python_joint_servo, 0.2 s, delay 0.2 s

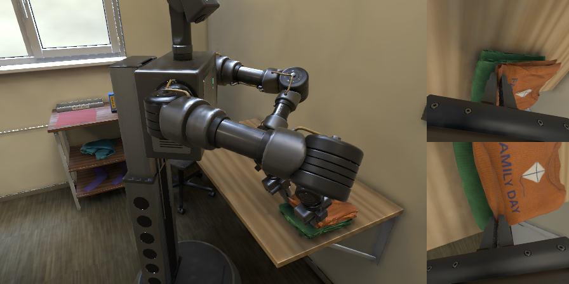R joints 90 30 -125 111 -31 -21 -147, 503 -135 75, 26 35 -90, 75 52 41, 5. L joints 90 -20 -124 103 -76 -26 159, 426 -24 76, 43 9 -90, 75 52 41, 6. Torso joints 739. Base. Camera 274 -857 723, -13 88 -45, 99 14 -1
right.servo_j([1.565, 0.531, -2.188, 1.934, -0.545, -0.366, -2.565])
right.gripper.move(0.005)
left.servo_j([1.568, -0.354, -2.168, 1.789, -1.325, -0.452, 2.775])
left.gripper.move(0.006)
torso.move(0.739)
base.move(0.000, 0.000, 0.000)

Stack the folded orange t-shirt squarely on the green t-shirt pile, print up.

right.servo_j([1.536, 0.552, -2.197, 1.942, -0.518, -0.393, -2.600])
right.gripper.move(0.000)
left.servo_j([1.538, -0.392, -2.187, 1.757, -1.337, -0.456, 2.790])
left.gripper.move(0.004)
torso.move(0.740)
